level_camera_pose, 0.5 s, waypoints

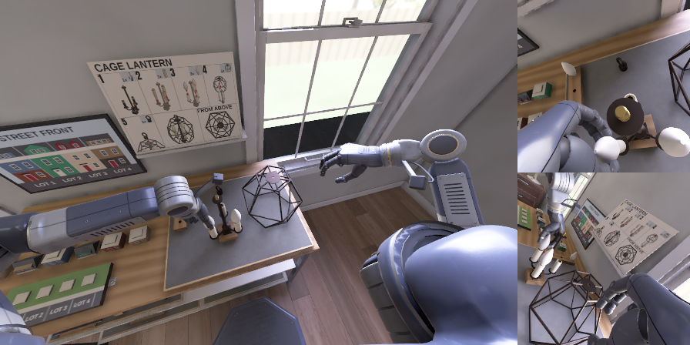R 222 393 349, -32 94 14, -86 -35 37, 36, tips 15 21 124, 23 72 125, 6 72 125, -10 40 66, -21 39 59. L -167 531 265, 30 93 -20, 55 -34 -76, 28, tips 16 -25 124, 24 -68 125, 6 -67 124, -10 -40 62, -21 -39 56. Base. Camera 707, 0 74 68, 100 0 0
R555598337468594514414465537036t500500500i500500500m500500500r500500500l500500500 L458633316530593480555466424028t500500500i500500500m500500500r500500500l500500500 B500500500

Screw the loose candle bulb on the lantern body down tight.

R555598337468594514414465537035i501500500r500501499l500500499 L459633316508593464486465407013t500493499i500504499m500504499r500500497l501500499
